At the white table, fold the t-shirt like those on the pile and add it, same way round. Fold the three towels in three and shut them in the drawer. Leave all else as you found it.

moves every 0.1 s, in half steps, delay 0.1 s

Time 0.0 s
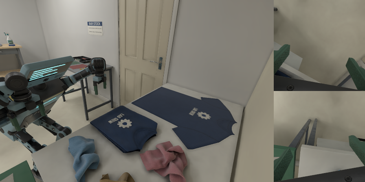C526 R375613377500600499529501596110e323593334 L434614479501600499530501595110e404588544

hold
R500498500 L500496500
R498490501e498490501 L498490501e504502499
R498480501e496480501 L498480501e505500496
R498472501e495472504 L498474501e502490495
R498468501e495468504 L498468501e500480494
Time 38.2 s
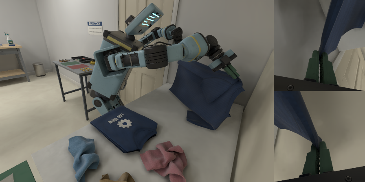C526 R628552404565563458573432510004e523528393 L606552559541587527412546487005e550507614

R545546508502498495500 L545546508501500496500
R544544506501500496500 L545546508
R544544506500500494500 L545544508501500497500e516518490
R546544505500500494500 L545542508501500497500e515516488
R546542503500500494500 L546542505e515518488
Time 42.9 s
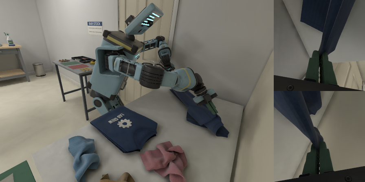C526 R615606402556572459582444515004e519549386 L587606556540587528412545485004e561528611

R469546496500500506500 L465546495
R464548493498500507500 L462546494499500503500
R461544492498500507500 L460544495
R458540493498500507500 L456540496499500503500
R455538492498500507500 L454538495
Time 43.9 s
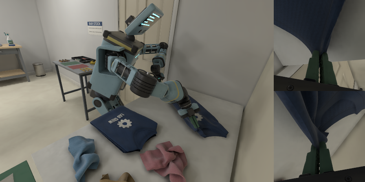C526 R593629398547577458588455516004e510556379 L565629552538588528411543484004e568544601

R462534494 L460532495
R469526496499500503500 L469528496
R477520495 L478520497
R489512498 L487510498
hold
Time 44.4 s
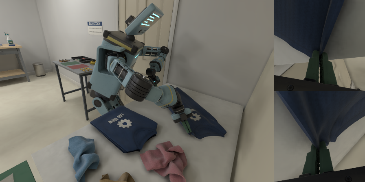C526 R584637397545578457589457516004e505559377 L556637551538588528411543484004e570552595

hold
hold
hold
R500500500500500500531 L501500502500500500530
hold
L500500500
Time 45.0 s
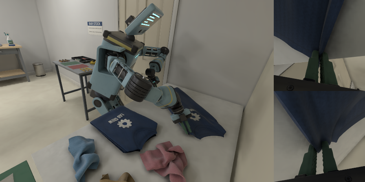C526 R583637397545578457589457516020e505559377 L555637551537588528411543484013e570553594

hold
hold
hold
R495492504 L497492497
R487478511 L489476493e503482490
R479462520500500500506 L483458487500500500506
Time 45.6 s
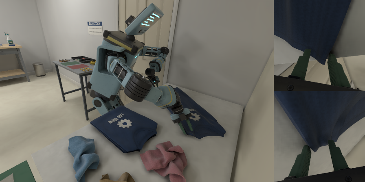C526 R582636398545578458589457516035e505559377 L554636551537588528411543484035e570553594

R472450529 L480446479
R470444542504506501510 L491442469503506501508
R476442553512514498500 L514444459506516504500
R483450555518522498512 L536452456508526506500
R490460550520526497500 L547462458510530505500
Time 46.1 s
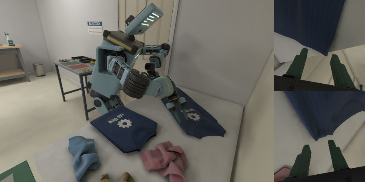C526 R575622408544580459589455508041e503554375 L554621543538588527409541493045e571544588

R496468544522528497500e520486510 L550472462510532505504e497460486
R497474539522528497500 L551478463510532505500e497464486
R498478537522526497503 L552482467510532505500
R498484539522526497500 L552484467510532505500
R500484538522528497500 L554484467510532505503
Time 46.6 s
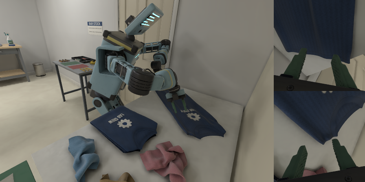C526 R574614419537587466586454476050e507552378 L567615533542588524410536524049e570534585

R498486539524528496500 L554488467510532505500
R497488539524526496504 L553490465510532505500
R497492539522526497500 L553492465510532505500
R496494544522526497500 L557494462510532505504
R494496551522526497500 L557496457510534505500e500492475
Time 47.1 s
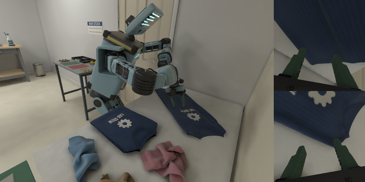C526 R573611430532592476574460446054e511553380 L582612523544588520420528553056e570531581

R491498554521526495505 L558500455512534504500e500494464
R488502557523526494500 L557502451512532504500
R485508560524526496500e517512513 L556508449510532505505
R486508564522526497500e523510518 L556508447510532503500
R484514565522526497505 L556514447510532505503
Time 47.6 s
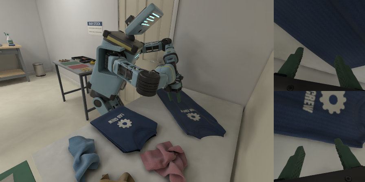C526 R570611446532594488556471422059e516556383 L597612510545588516439518577061e570531572

R482516565522528497500 L555518445510534505500
R482518565522528497503 L555520445510534505500
R483522567524526496500 L555524445510532505500
R480526566522526497500 L553526446510530505505
R481526562520524495500 L549526447508530504500
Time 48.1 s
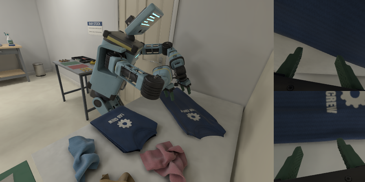C526 R566616463534594500533488406067e522563390 L612618495545589511464506593068e570538560

R484524552518520496503 L541524454508526504500
R487520542514516497500 L532520464505520502500
R493512528510512499500 L521514476503514501500
R496506512e504502505 L509506490
hold
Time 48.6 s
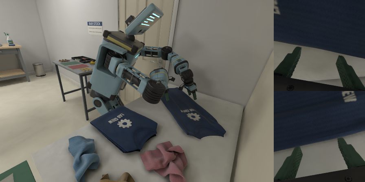C526 R562621475536593507517500402070e525572396 L621623486544589508482500598069e568547548

hold
hold
R506510500 L504508501
R515520501 L507518502
R523532505 L511532501502500499500
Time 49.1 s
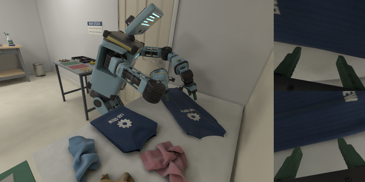C526 R563623475536593507517500402070e525571396 L622624486544589508482500598069e568547548

R529540505499500498500 L513540502
R531546504 L513544502
R529544505 L516540503
R523536505 L511532502
R518526502 L509522501
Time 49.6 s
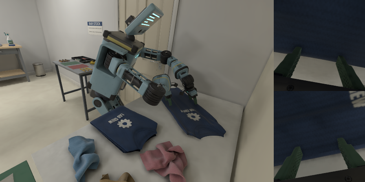C526 R570634476537593506517500402070e526576399 L625634486544589509482500598069e567555545

R509512501499498498500 L504510501
R503504501
L500500500
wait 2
R500502500 L500502500
R500504500 L502504499
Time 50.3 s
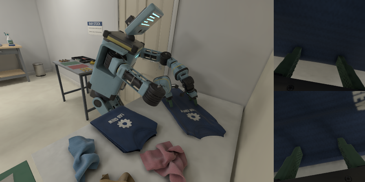C526 R572636477537593506518499402070e526578401 L626636486545589508482500598069e566558544

R502506499 L502506499
R503506501 L502506499
R503506501 L503506501
R503504501 L503506501
R502504499 L503508501
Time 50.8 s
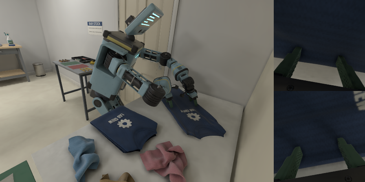C526 R573638477537593506518499402070e526579401 L627638487545589508482500598069e566559543

R502506499
R502506499 L503506501
R503504501
R504506501
hold
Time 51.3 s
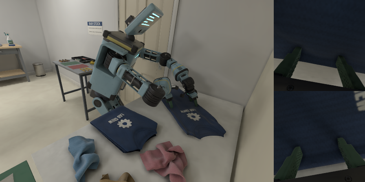C526 R573639477537593506518499402070e526579401 L627638487545589508482500598069e565560543

R502504499
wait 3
R502506499
L501508502
hold
R504506499501500502490 L503508501502500499490
R504508499501500502490 L503508501503500501490
L501508502501500502490
L501508502501500502503
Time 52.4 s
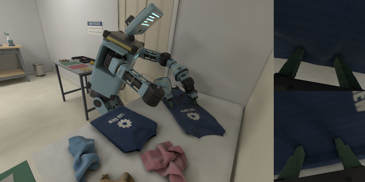C526 R574639477537593507518500402060e526580401 L628638486545589508482500598059e565560542

R502506499500500500492
L501508502503500501497
hold
R501508497 L501508502500500500500
L499510503500500500497
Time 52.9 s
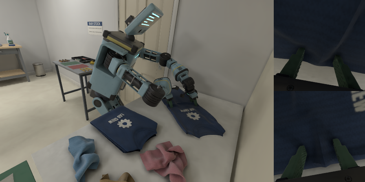C526 R574639477537593507518500402052e526580401 L628638486545589508482500598055e565560542

hold
R500508500498500501490 L501510502503500501490
R500508500498500501490 L501508502503500501490
R499508498501500502504 L499510503501500502503
R501508497
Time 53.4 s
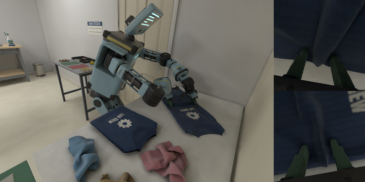C526 R574639477538592506518499402043e526580402 L628638486546589508483500598043e565560543

R501508497500500500490 L501508502501498502490
R501508497498500501490 L501510502501498502490
hold
R500510500
R500508500501502502490 L499508503503500501490
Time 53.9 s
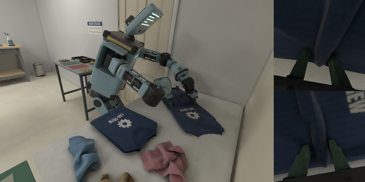C526 R574639477537592507518499402037e526580402 L628638486545589508482501598037e565560543

R499508498501502502490 L499510503503500501490
L501510502
R499510498500500500503 L501510502501500502503
R502510499500500500493 L501510502501500502493
R500510500499500503490 L500510500501500502490
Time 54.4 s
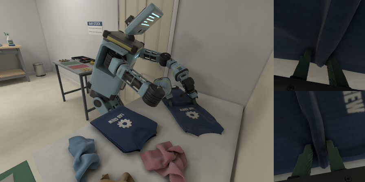C526 R574639477538592507518500402030e526580401 L628638487545589508482500598031e565560542

R499508498
R499510498501500502503
R499510498500500500492 L499510503500500500490
R499508498498500501490 L499510503500500500490
hold
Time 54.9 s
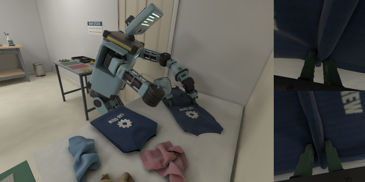C526 R574639477538592507518500402018e526580402 L628638486545589508483500598014e565560543

R501510497501500502500
R499510498501500502493 L501510504501500502493
R499508498501500502493 L501510502501500502493
hold
hold
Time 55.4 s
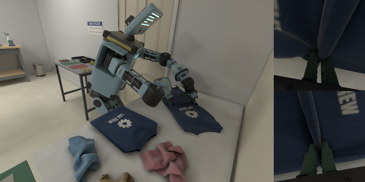C526 R574639477538592507518500402010e526580401 L628638486545589508483501598008e565560543

R500510500498500501495
R500510500498500501495
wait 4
R499508498
hold
R500510500
L499508503
hold
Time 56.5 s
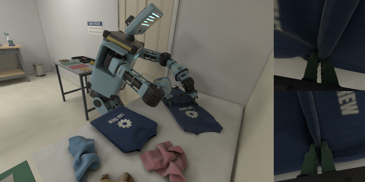C526 R574639477538592506518499402008e526580402 L628638486545589508483500598008e565560543

L501510504
R500508500
hold
L501510502
hold
hold
hold
R500510500
hold
hold
R500508500
hold
hold
hold
R500510500
hold
hold
R500508500
hold
hold
R500510500
hold
hold
R500508500
hold
hold
hold
R500510500
hold
hold
hold
R500508500
hold
hold
hold
R500510500 L501508502
hold
L501510502
R500508500
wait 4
R500492500501500502500 L501492504
R502472499501500504500 L501474504501498504500
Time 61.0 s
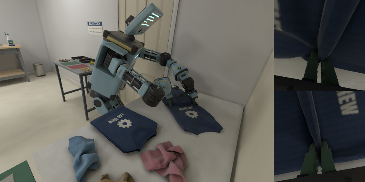C526 R574639477538592506518499402008e526580402 L628638486545589508483500598008e565560543

R504448499 L504450505
R502430499498498501500 L502430506498498501500
R502420499496496499500 L503420508497496499500
R504416499496494499500e516450497 L503416508497494499500
R506414498496494499500e516446497 L503416509496492499500
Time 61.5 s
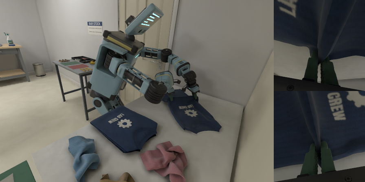C526 R574625477537593506519499402008e529573401 L628624488544589508481501598007e568550547

R506414498496492499500e515448499 L503414509496492499500
R508414499496490499500 L503416514496490499500
R509414497494490500500 L505416515493490498500
R511416496491488499500 L508416518493488498500
R513416495490486497500 L506416519491486499500
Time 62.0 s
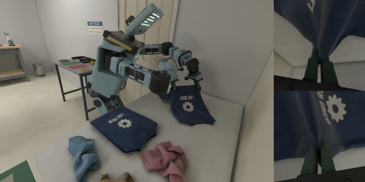C526 R576601476537593505527494404008e532559400 L629600491545589507473506596007e569536554

R517416494490486497500 L507418521490484497500
R520416495490484497500 L508418523490484495500
R521418495490480495500 L508418525490482495500
R525418493489478493500 L510418528490480495500
R531422491487476494500e501448508 L510422530489476493500
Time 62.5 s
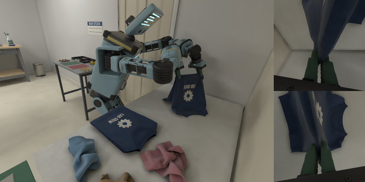C526 R581578474539592502540484410008e535546403 L631577497547588506460516590007e568525561

R535426490487474492500 L512426534487474492500
R541432490489472491500 L514432533487472492500
R545440491489472491500 L515440533489472493500
R552444486490472491500 L519444530490472491500
R556450485490470491500 L520450527492470490500
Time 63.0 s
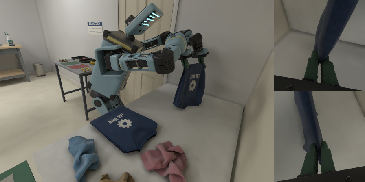C526 R591559472545589502559472425008e535535405 L634558505551586508441528575007e565516566

R559454486492470490500 L522454526492470490500
R563458487492470488500 L521458524492470490500
R565462486492470488500 L522462522492470490500
R568466487494470489500 L522464520494470489500
R570470489494470489500 L523470518496470489500
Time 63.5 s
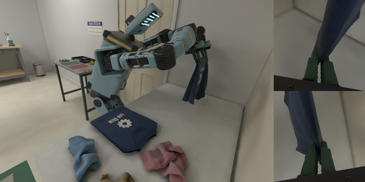C526 R608547468551585508574461446008e536531408 L640546512555582516426540554007e563512564

R572474488494470489500 L522474516496472489500
R573480490496470489500 L522478514496472489500
R573484490496472489500 L522480514497470491500
R571488492496472489500 L521486512497472491500
R566490494498474488500 L520488508499474490500
